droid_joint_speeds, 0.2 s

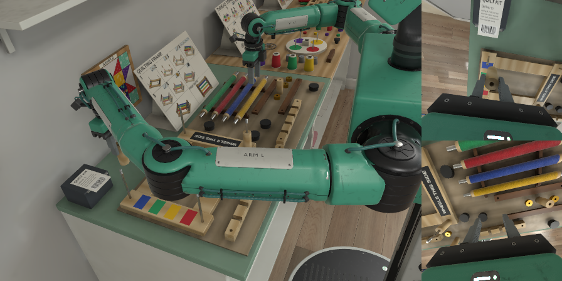R joints 83 71 -80 112 -91 94 -134, 518 -402 1013, 0 0 -100, -11 -99 0, 50. L joints 92 19 -85 55 88 -96 31, 768 159 1055, -1 0 -100, -9 -100 0, 29. Torso joints 647. Base. Camera 159 780 1677, 35 -71 -61, -92 -37 -10

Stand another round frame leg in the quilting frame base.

[-0.01, 0.00, -0.01, 0.00, -0.01, -0.02, 0.00, 0.55, -0.02, -0.03, 0.03, -0.25, -0.06, 0.00, -0.22, 1.00, 0.008, 0.000, 0.000, 0.00]
